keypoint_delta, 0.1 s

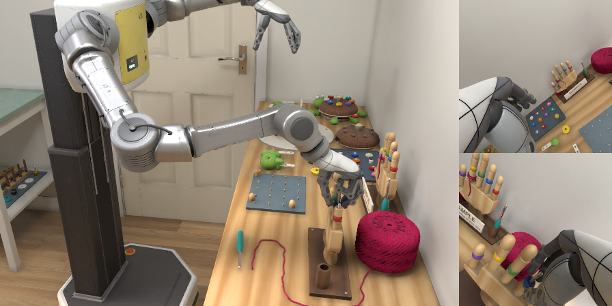R 254 545 884, 3 100 2, 100 -3 2, 18, tips 16 33 134, 26 69 135, 6 66 135, -11 46 60. L 141 292 1376, 0 100 0, -98 0 22, 104, tips 9 10 133, 25 -112 135, 6 -113 135, -11 -113 131. Base. Camera 731, 0 43 90, 100 0 0

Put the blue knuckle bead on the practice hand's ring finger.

R500496500495499501504499501t500499500i500500500m500501500r500499503 L500500500 B500500500
